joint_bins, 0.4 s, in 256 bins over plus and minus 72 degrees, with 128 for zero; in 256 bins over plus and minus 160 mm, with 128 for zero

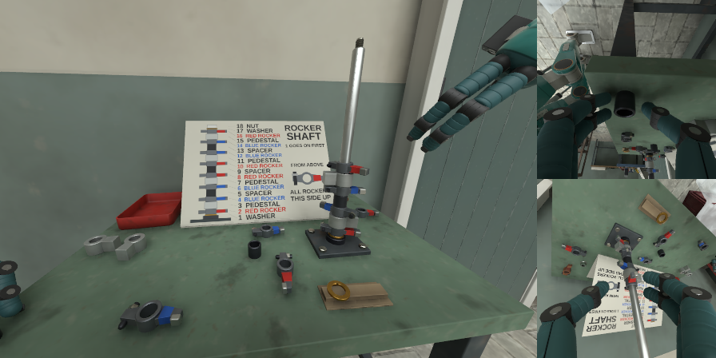R joints -16 99 48 133 99 -51 -77, 429 -271 236, 44 41 -80, -57 81 10, 43, tips 0 -31 146, 12 29 146, -12 30 146. L joints 108 99 -124 113 -44 35 -5, 373 318 22, -1 -53 -85, 100 -1 -1, 38, tips 0 28 145, 12 -27 146, -12 -27 146. Torso joints 383. Base. Head -6 17. Camera 188 -10 252, 95 -10 -29, -10 -99 0

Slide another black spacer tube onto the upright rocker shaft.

128 128 128 128 128 128 128 88 128 128 128 128 128 128 128 128 128 128 128 128 128 128 128 128 60 128 124 128 128 131 128 128 131 128 128 128 128 128 128 128
